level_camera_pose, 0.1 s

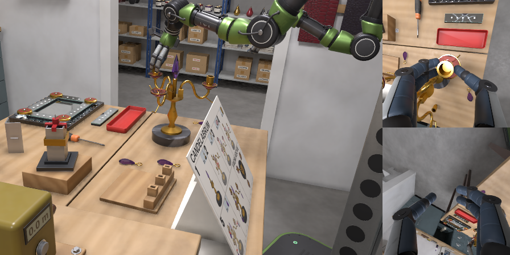R 291 287 1641, -32 91 25, 28 35 -90, 38, tips 0 -28 146, 12 27 146, -12 27 146. L -106 348 1372, -35 93 -14, 18 22 96, 26, tips 0 22 145, 12 -21 145, -12 -22 146. Base. Camera 602, 3 39 92, 100 -9 0
R573572660468591525528535410038t500500500i500500500m500500500 L474587593465593486518522596026t500500500i500500500m500500500 B500500500

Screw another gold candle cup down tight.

R573572660468591525528534410038t500501500 L473587593477592468461522590026t500499500i500501501m500501501
